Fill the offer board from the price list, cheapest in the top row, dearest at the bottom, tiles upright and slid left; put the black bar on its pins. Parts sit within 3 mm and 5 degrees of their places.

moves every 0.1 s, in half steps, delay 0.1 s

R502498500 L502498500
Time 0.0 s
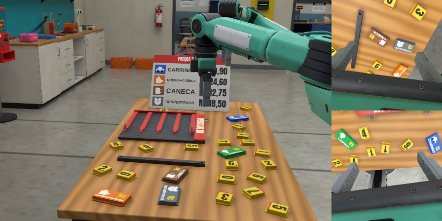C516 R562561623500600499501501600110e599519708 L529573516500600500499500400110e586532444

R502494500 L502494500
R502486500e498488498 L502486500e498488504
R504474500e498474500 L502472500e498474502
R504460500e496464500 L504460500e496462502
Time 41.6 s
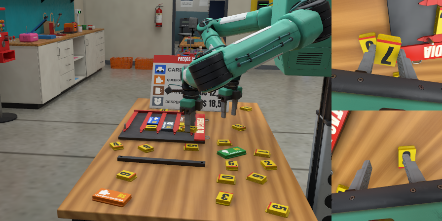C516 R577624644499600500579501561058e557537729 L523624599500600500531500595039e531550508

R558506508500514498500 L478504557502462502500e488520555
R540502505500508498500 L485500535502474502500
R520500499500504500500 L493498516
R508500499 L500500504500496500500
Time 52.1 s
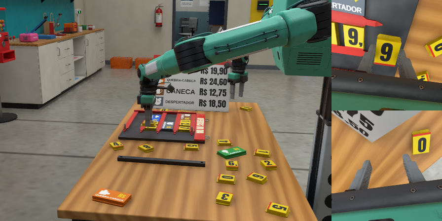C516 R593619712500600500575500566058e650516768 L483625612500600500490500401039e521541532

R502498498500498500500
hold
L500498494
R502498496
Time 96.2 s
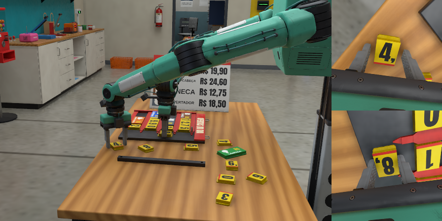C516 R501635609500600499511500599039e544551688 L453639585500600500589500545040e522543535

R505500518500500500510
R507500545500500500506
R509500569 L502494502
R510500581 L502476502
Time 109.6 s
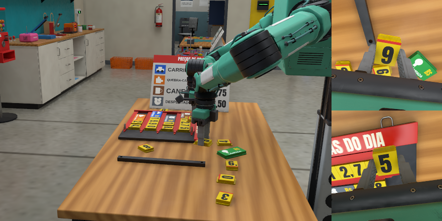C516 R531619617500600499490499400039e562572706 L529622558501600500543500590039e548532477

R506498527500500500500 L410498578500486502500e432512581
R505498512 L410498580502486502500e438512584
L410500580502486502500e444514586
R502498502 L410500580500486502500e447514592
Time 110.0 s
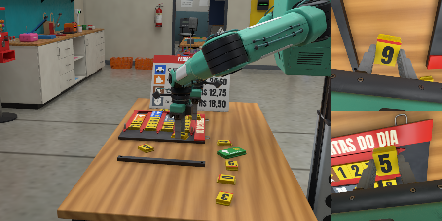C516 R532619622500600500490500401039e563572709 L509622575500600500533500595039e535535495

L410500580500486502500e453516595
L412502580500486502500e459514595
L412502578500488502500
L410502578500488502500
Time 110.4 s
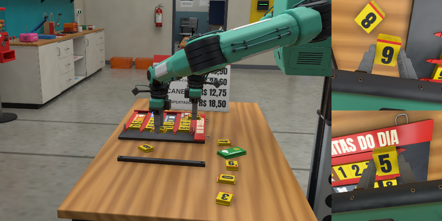C516 R532619622500600500490500401039e563572709 L489623592500600500522500597039e525537515

L412504578502486502500
L421504570502488502500
R502498500 L432504557500490502500
L451502540500492502500
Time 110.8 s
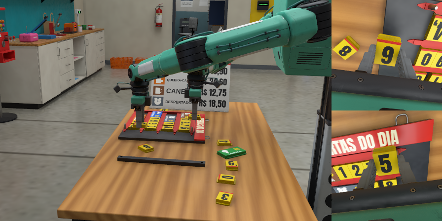C516 R532619622500600500490500401039e563572709 L471624608501600500514500599039e521541537

L470502526
L485500511500498502500
hold
hold
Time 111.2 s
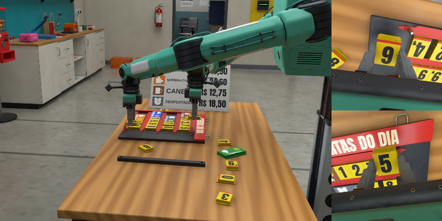C516 R532619622500600500490500401039e563572709 L465624614500600500510500599039e521541544

hold
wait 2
R502498498 L502498496
hold
hold
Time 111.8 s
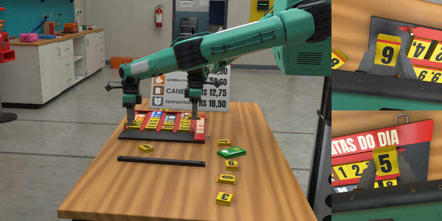C516 R532619622500600500490500401039e563572709 L465624613500600500510500599039e521541544

hold
L504518502
L504538504
L504544502
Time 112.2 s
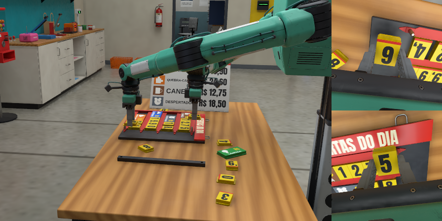C516 R532619622500600500490500401039e563572709 L465627613500600500510500599039e522544545

L502534500
L502524500
L502514502
L504504506
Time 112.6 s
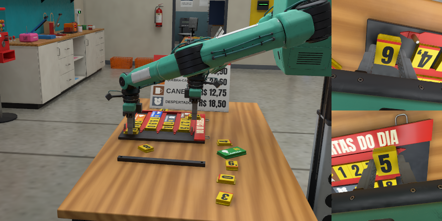C516 R532619622500600500490500401039e563572709 L465635614500600500510500599039e523547548

L505498516500500500510
L507498543500500500506
L511498567
L512498577
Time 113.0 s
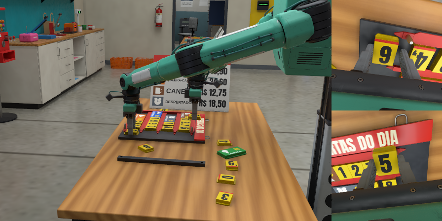C516 R532619622500600500490500401039e563572709 L466635620500600500510500599045e524548556

L511494573
L509476543
L506456506
L512442479
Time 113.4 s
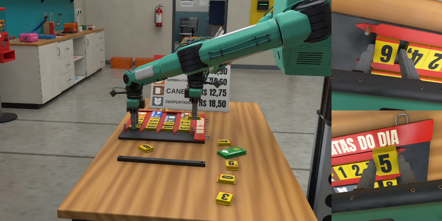C516 R532619622500600500490500401039e563572709 L467632632500600500510500599045e524546563

L523440466500502500513
L538458447
L553480428500502500500
L567494409
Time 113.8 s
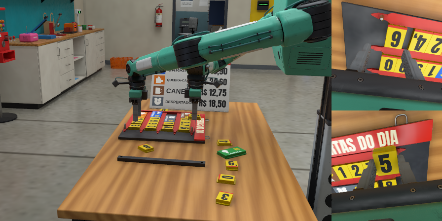C516 R532619622500600500490500401039e563572709 L473622624499600500511500599058e521540545

L576496395500504498500
L580498390500504498500
L580498392500504498500e527486382
L580498394
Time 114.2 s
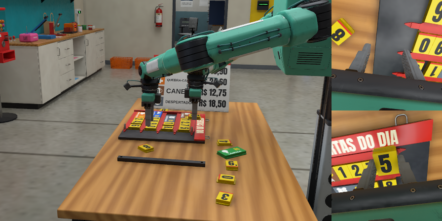C516 R532619622500600500490500401039e563572709 L488622602499600500514500599058e525538517

L580500394500504498500
L580502392
L580502392498504498500
L580502392
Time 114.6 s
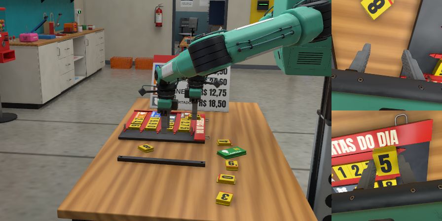C516 R532619622500600500490500401039e563572709 L505622579500600501516499599058e536535493

L580502394498502500500e569482403
L580504394500504500500e577480407
R498500500 L580504396e583478414
R480502493 L580504396500502498500
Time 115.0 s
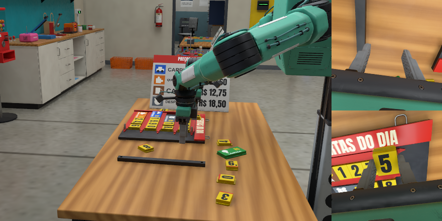C516 R532619622500600500490500401039e563572709 L521622556499600501519500598058e553531472

R457504483 L580504396498504498500
R430508473 L578506395
R412510463 L576506397500502500500
R407512461 L569506409500502500500
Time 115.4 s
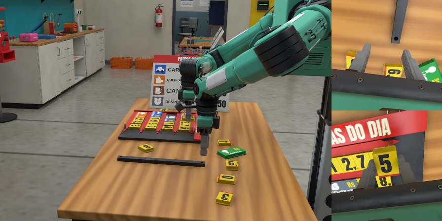C516 R518622616501600500490500401039e558570700 L540624530500600500521500598058e576526456

R410512463 L560506422
R430512473 L544504445498502500500
R453508483 L531502464
R477504492 L515500483
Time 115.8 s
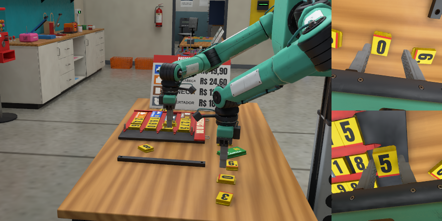C516 R503624610501600500490500401039e552567688 L549625518500600500522500598058e591521450

R494500500 L506498496
hold
hold
hold
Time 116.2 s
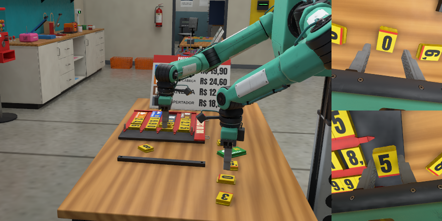C516 R501625609500600500490500401039e552567687 L550625516500600500522500598058e592521450

hold
L502498502
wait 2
R504518502 L502526502500504500500
R506538504 L502554502500506500500
R506544504 L504560500
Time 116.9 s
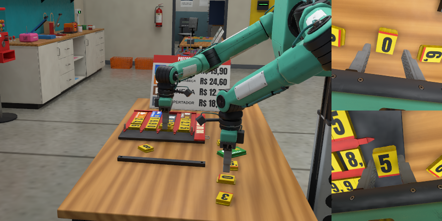C516 R502630609500600500490500401039e553568687 L550633516500600500525500597058e589523451

R502534502 L502550500500502500500
R504522502 L502530500
R504514502 L504510502500500502474
R503506510 L504500502
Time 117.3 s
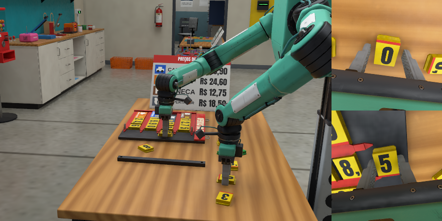C516 R502635609500600500490500401039e554570686 L550639516500600500525500597051e585526452

R505500520500502500510 L502498502500500500500
R505498544500502500506
R507498569500500500500 L502494502
R508498581 L502478502
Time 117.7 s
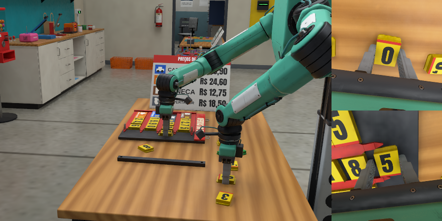C516 R502635618500600500489500401045e556570694 L550638516500600500525500597040e585526453

R509496575 L502456504500500500490
R507476545 L493442512
R505456512 L482440525
R502442506500494500500 L465448544500498500500e461498513
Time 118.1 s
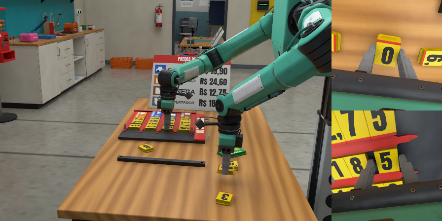C516 R504630628500600500489500401045e558568703 L548628519500600500525500597039e588523451

R498444522500488500513 L447460560
R497460542500478500500 L434474577500496500500
R500480558500470498500 L427486589
R501492570500464498500 L423492593500496500500
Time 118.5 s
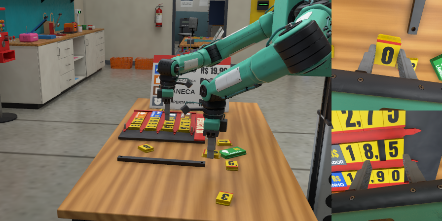C516 R503622635500600500505500400058e558563711 L534622534500600500523500597039e571526459

R498496578500458500500 L423494593500496502500e397520569
R500498580500456500500 L425496591500496502500e402516575
R500498582500456500500 L425496591
R498498582500456498500 L425498591500496500500
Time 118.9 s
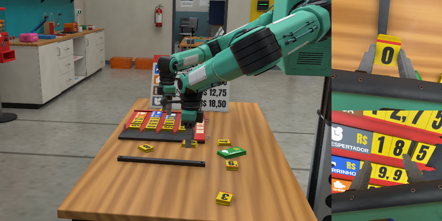C516 R502622654500600500540500408058e563558723 L515622556500600500520500598039e550530474

R498498582500454498500 L425500591500496500500
R498498582500454500500 L423500591500496502500
R498500580500456500500 L423498589500496502500e435512593
R498502580500456500500 L425498589500496502500e441510596
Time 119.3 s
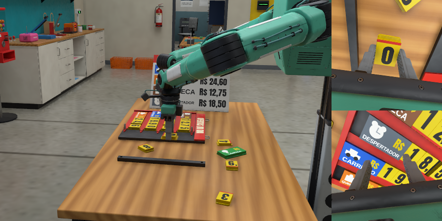C516 R501622670500600500565500424058e568553733 L500622573501600500517500599039e535534493

R498502580500456500500 L425500591502496502500e449514598
R498502582500456500500 L425502589502496502500e454516603
R498504580500456500500 L423502589500496502500
R500506580500456498500 L423504589500496502500
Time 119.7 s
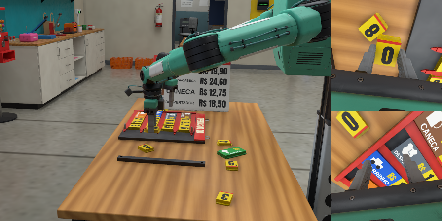C516 R500623689500600500588500453058e575549741 L482623595500600500513500599039e525537515

R498506578500456500500 L425504587
R499506570500460500500 L434504577502496502500
R500504558500466500500 L445504564
R499502542500476500500 L459504545500498502500
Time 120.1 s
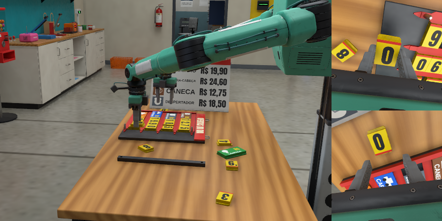C516 R500625704500600499598500479058e579547747 L468624611500600500511500599039e521540538

R500500526500484500500 L472502528
R501498512502492500500 L487500511
R502498502
hold
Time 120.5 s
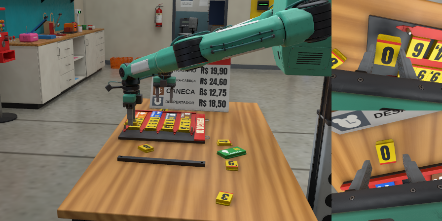C516 R499625706500600500599500484058e580546747 L465625614500600500511500599039e521541545

hold
hold
hold
L502498496
R502496496 L502498494
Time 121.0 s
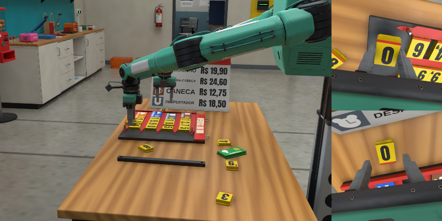C516 R500626707500600500599500484058e580546747 L465625614500600500511500599039e521541544

hold
hold
hold
R500526496 L500518498
